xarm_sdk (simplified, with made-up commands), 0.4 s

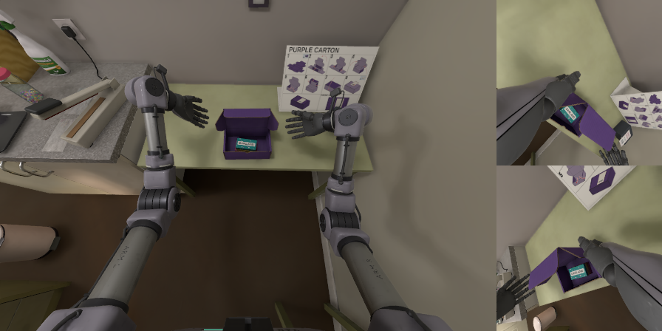R 606 -136 1014, -8 98 -20, 60 -11 -79, 29, tips 56 104 74, 30 143 97, 5 153 102, -20 145 97, -44 122 85. L 674 137 1035, 9 -98 -20, -37 -22 90, 30, tips 56 -103 74, 30 -143 97, 5 -153 102, -20 -144 97, -44 -122 85. Base. Head 0 66. Camera 219 0 1511, 41 0 -91, 0 -100 0
right.set_servo_cartesian([606.1, -136.1, 1013.6, -104.1, -35.2, 12.8])
right.set_gripper_position(259)
right.move_thumb(55.8, 103.7, 74.3)
right.move_index(30.2, 142.7, 97.3)
right.move_middle(5.0, 153.2, 102.3)
right.move_ring(-20.1, 145.1, 97.1)
right.move_little(-44.2, 121.6, 85.2)
left.set_servo_cartesian([674.5, 137.1, 1034.8, 102.2, -22.2, 0.7])
left.set_gripper_position(264)
left.move_thumb(55.9, -103.5, 74.4)
left.move_index(30.3, -143.0, 97.1)
left.move_middle(5.0, -153.5, 101.8)
left.move_ring(-20.1, -144.4, 97.5)
left.move_little(-44.3, -122.3, 85.2)
base.move(0.0, 0.0, 0.0)
head.move(0.0, 65.9)

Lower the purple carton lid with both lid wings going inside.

right.set_servo_cartesian([651.1, -130.7, 1037.0, -102.1, -21.1, 2.8])
right.set_gripper_position(258)
right.move_index(30.4, 142.4, 97.6)
right.move_ring(-20.0, 145.1, 97.1)
right.move_little(-43.9, 121.8, 84.8)
left.set_servo_cartesian([683.2, 138.0, 1039.7, 102.1, -19.5, 0.7])
left.set_gripper_position(262)
left.move_thumb(55.9, -103.8, 74.5)
left.move_index(30.4, -142.9, 97.3)
left.move_middle(5.0, -153.3, 102.3)
left.move_ring(-20.0, -144.5, 97.4)
left.move_little(-44.1, -122.3, 85.2)
